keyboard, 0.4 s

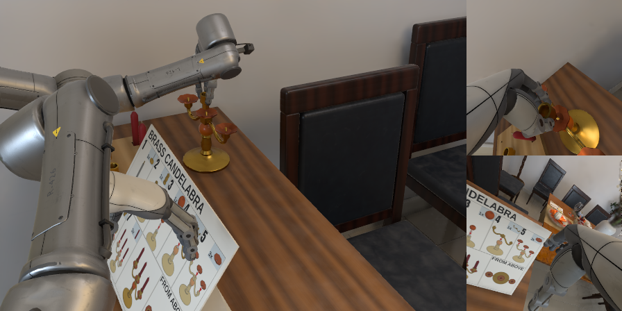R -116 518 572, 1 100 0, 97 -1 25, 104, tips 9 -10 133, 25 112 135, 7 113 135, -11 113 131. L -57 605 1259, -2 100 0, 35 0 -94, 24, tips 15 -29 134, 26 -69 135, 7 -70 135, -12 -46 60. Base. Camera 806, 1 53 85, 100 -2 0

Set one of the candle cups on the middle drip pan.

L> d1 f9 l1 x15
